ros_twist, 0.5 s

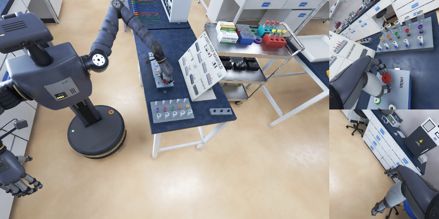R 484 -200 1035, 0 0 -100, 100 0 0, 96, tips 15 -12 123, 21 106 124, 4 106 125, -13 107 122, -28 104 102. L 264 574 875, -1 0 -100, -97 -25 1, 34, tips 15 -22 124, 24 -71 125, 6 -71 126, -10 -41 65, -22 -39 59. Base. Camera 791 104 1663, -36 36 -86, 58 81 9

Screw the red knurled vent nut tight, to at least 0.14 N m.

right_twist: {linear: {x: 0.000, y: 0.000, z: 0.000}, angular: {x: 0.00, y: 0.00, z: 0.00}}
right_gripper: {position: 0.096}
right_thumb: {thumb_x: 0.000, thumb_y: 0.000, thumb_z: 0.000}
right_index: {index_x: 0.000, index_y: 0.000, index_z: 0.000}
right_middle: {middle_x: 0.000, middle_y: 0.000, middle_z: 0.000}
right_ring: {ring_x: 0.000, ring_y: 0.000, ring_z: 0.000}
right_little: {little_x: 0.000, little_y: 0.000, little_z: 0.000}
left_twist: {linear: {x: 0.000, y: -0.002, z: 0.000}, angular: {x: 0.00, y: 0.00, z: 0.60}}
left_gripper: {position: 0.034}
left_thumb: {thumb_x: 0.000, thumb_y: 0.000, thumb_z: 0.000}
left_index: {index_x: 0.000, index_y: 0.000, index_z: 0.000}
left_middle: {middle_x: 0.000, middle_y: 0.000, middle_z: 0.000}
left_ring: {ring_x: 0.000, ring_y: 0.000, ring_z: 0.000}
left_little: {little_x: 0.000, little_y: 0.000, little_z: 0.000}
cmd_vel: {linear: {x: 0.000, y: 0.000}, angular: {z: 0.000}}
